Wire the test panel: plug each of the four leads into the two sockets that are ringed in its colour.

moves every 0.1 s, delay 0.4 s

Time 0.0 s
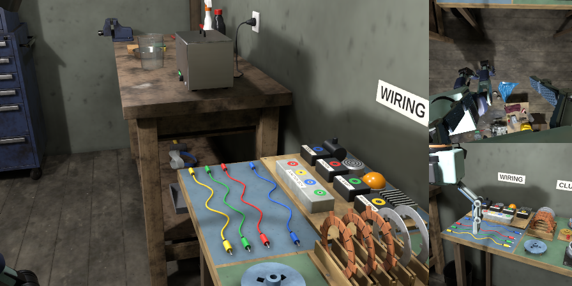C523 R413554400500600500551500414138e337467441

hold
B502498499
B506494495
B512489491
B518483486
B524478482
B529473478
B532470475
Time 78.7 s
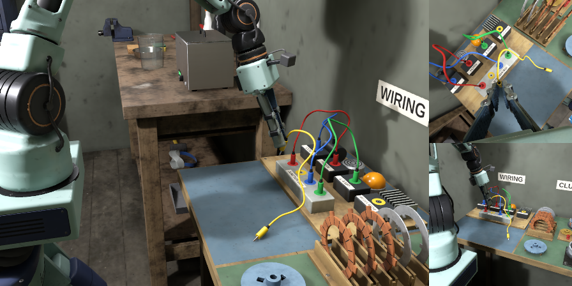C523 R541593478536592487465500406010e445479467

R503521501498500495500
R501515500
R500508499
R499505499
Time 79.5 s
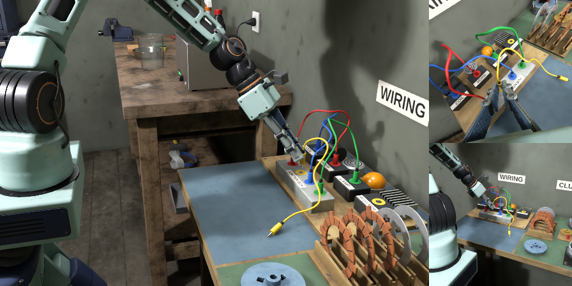C523 R550604482558579479465500406010e441495490

R500506501
R500509501
R500510500
R500507500
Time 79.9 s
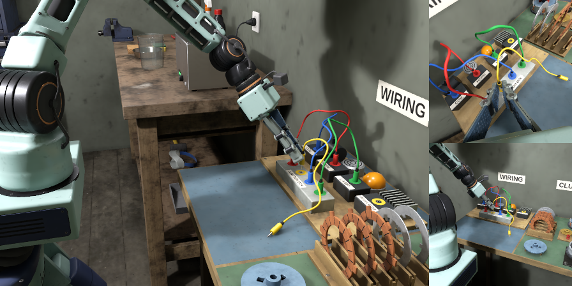C523 R550605482558579479465500406010e441495490

hold
hold
R499507500
R498512500
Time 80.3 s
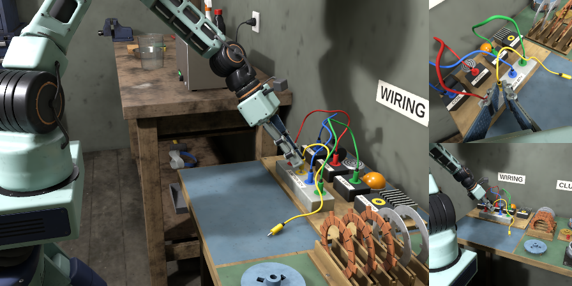C523 R550608482558579479465500406010e442497492

R498515499
R497517499
hold
R498512499
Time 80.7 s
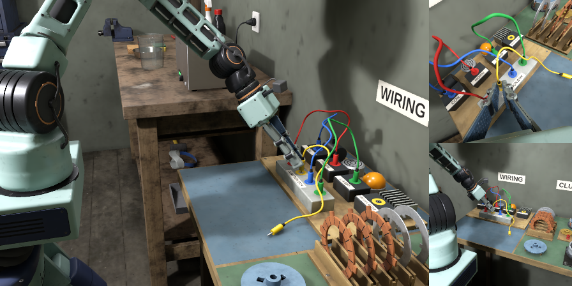C523 R550609482558578479465500406010e442498492

hold
hold
R499504499
R500500500500500503513
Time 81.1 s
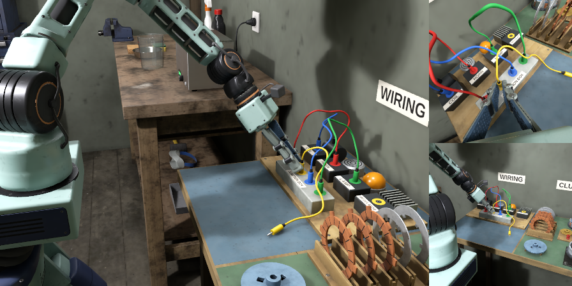C523 R550611482560577479465501406010e441500494

R500499500
hold
R500499500
R499497500
R492488502
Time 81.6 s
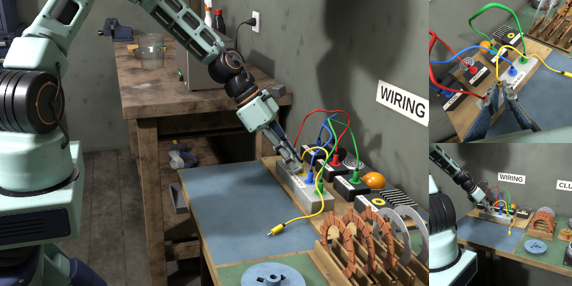C523 R550611482558578479465500406012e442500494

R485478503501498502500
R481471497502495506500
R483470486503492511500
R488476480504490513500
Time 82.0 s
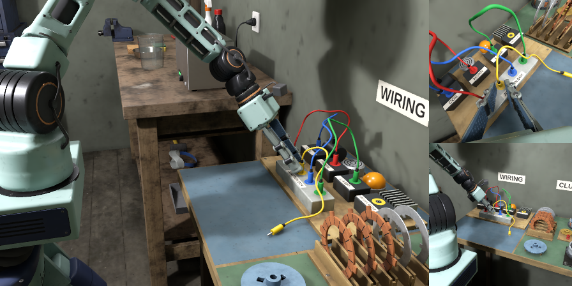C523 R550611482558579479465500406024e442499493

R493482478504489514500
R496484479503488514500
R497484478502488514500
R496486478502489515500
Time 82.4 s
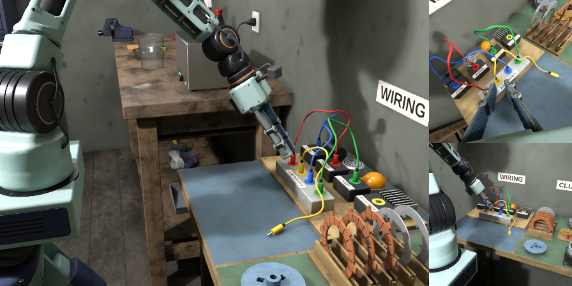C523 R542599480552584485472500404024e439485479

R496488479501489515500
R497491478501489514500
R497493477500489514503
R497497476499489515500
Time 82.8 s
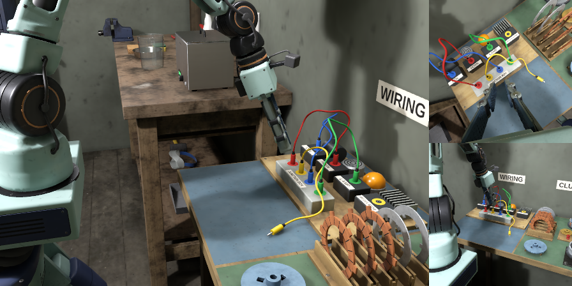C523 R540592470535593496489500401024e447474455

R496501478499489514505
R497504478499488514500
R497506478498488514504
R498510479496489514500
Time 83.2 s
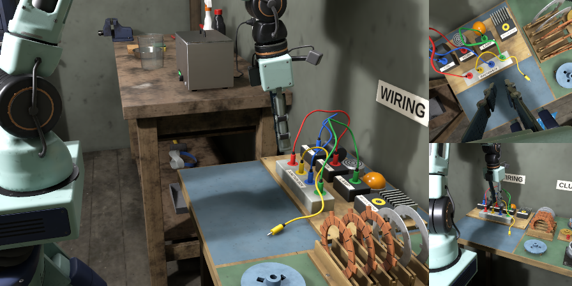C523 R539587460515599501506500400025e454474447

R498512481496489513504
R498515482495489513500
R498517483495489513500
R499521486495489513500
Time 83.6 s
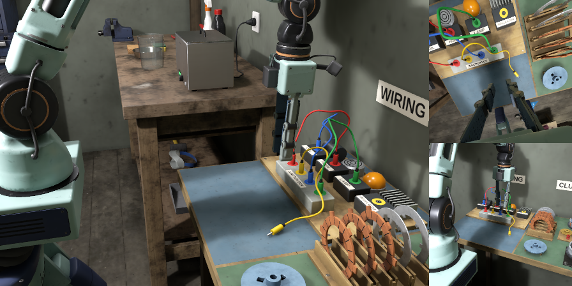C523 R537589450493600499523501403034e464479446

R500523488494489512500
R500527491493489512500
R500528495493489511500
R501528498494491509500e519532516
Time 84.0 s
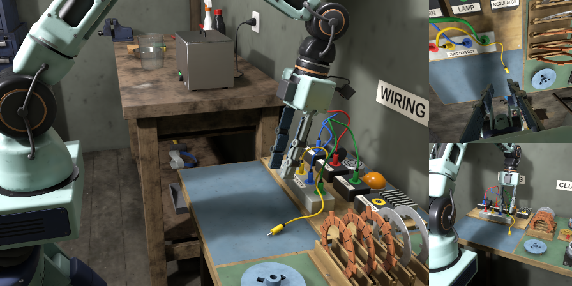C523 R536595442474596489539500408038e476488448

R501526500496494506500
R501520500498497502500
R500512500
R500507500
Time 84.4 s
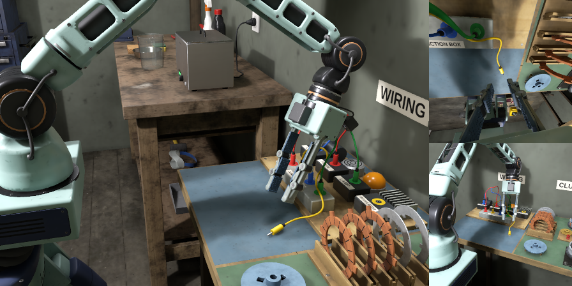C523 R537606438460588475554500416038e488501452

R500504500500500500500
R500502500
hold
hold
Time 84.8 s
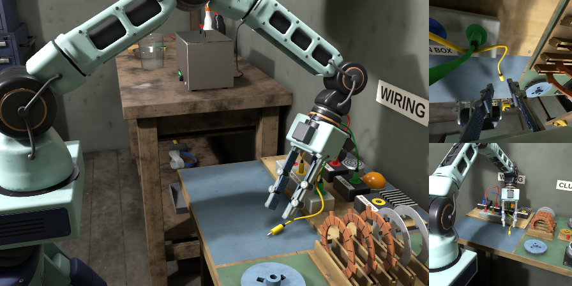C523 R537615438457585469559500419038e492510456

R498507495500501500487
R497515490499502501485
R498517492
R500513497
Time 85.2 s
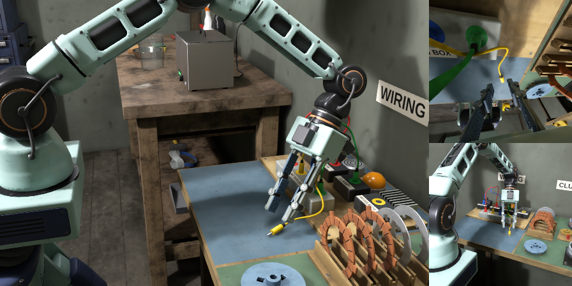C523 R537616438457585469559500419038e493510456

R499507500
R500502500
hold
R500500500500500500476
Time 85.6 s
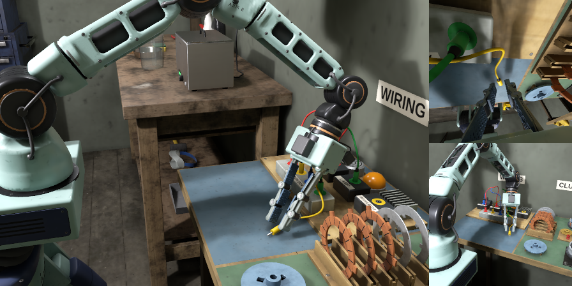C523 R536621436455584469557500418023e495513455

hold
hold
hold
hold
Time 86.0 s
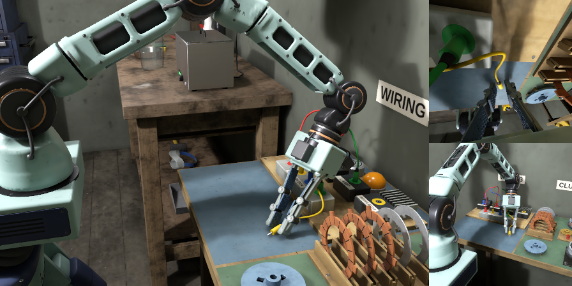C523 R536623436455584469557500418023e495514455

hold
R500497500501500499500
R500485500502501497500
R502472500504501494500
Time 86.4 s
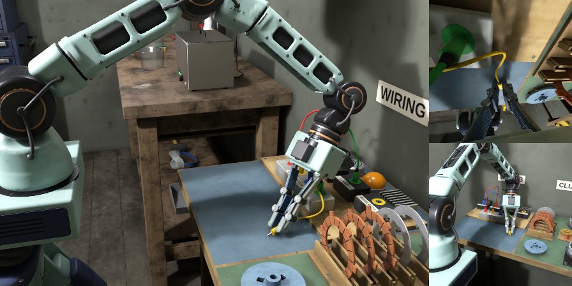C523 R536623436455584469557500418011e495514455

R507461500507503489500
R511456500509505487500
R514455500509507486500
R515458501508507486500
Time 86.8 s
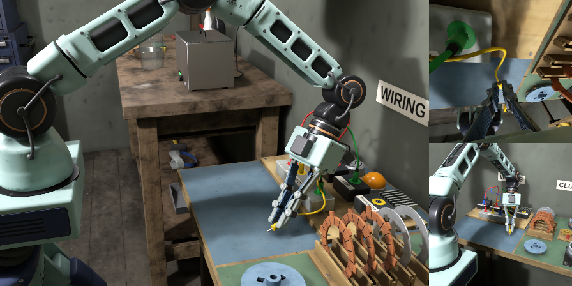C523 R536618436458586471557500418010e494511455

R515458501507507486500
R515458501508508485500
R517460501508508485500
R519463502507507485500
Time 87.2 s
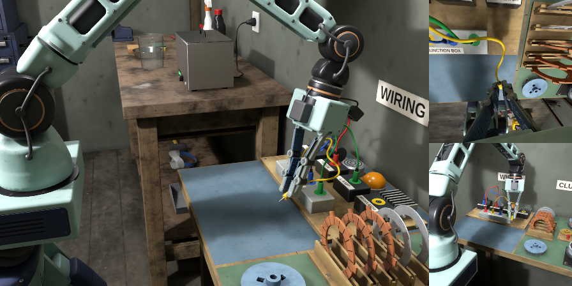C523 R541600436475596485550500413010e483494447

R525469505506507484500
R530476507505507484500
R533486507505507484500
R535493508505507484500
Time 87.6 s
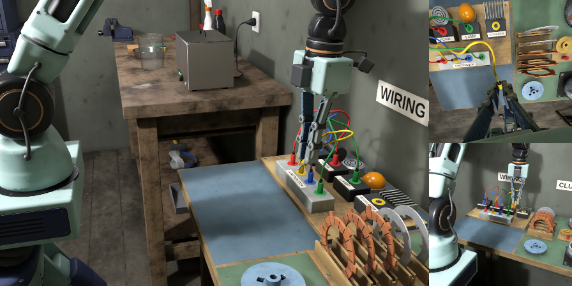C523 R548582436496600499540500408010e470481440

R536497509505506483500
R538500510505504482500
R539503510505502481500
R537509509505501481500
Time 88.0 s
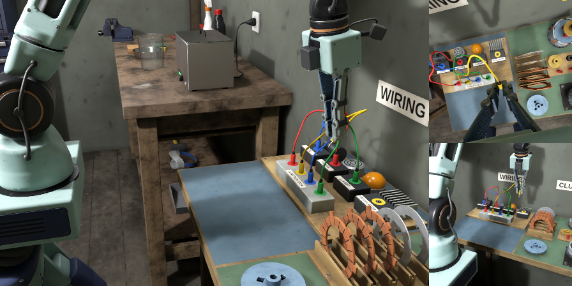C523 R561573439520598506530500405010e464477438

R531524509504500481500
R523537506504500483500
R511538502503500487500e516509474
R501531499502500491500e513508464
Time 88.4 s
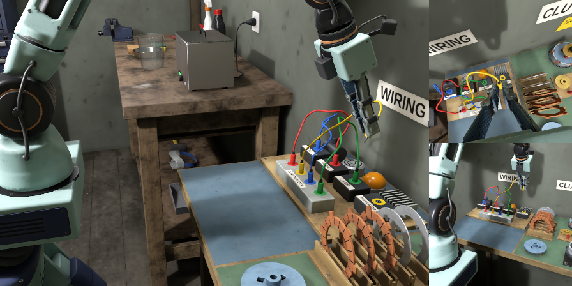C523 R578573444545589512525501403010e465477437

R496528499502499493500
R497528499502499493500
R498528500502500493500e517525441
R498527501502500494500
